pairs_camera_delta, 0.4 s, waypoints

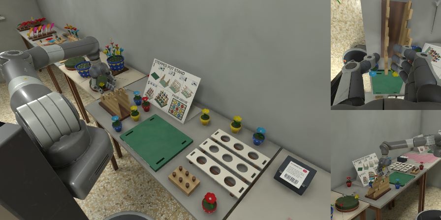R -373 -133 1234, 11 76 65, 73 -50 47, 32, tips 0 -29 176, 30 26 178, 0 26 178, -30 26 178. Base. Camera 856, -6 -77 -63

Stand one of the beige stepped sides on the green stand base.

position x=+8 y=+74 z=+65 rotation rx=+0.6 ry=+0.1 rz=+0.5 grip=+1 thumb thumb_x=+0 thumb_y=+1 thumb_z=+0 index index_x=+0 index_y=+0 index_z=+0 middle middle_x=+0 middle_y=+0 middle_z=+0 ring ring_x=+0 ring_y=+0 ring_z=+0 | base forward=+0 left=+0 turn_left=+0.0
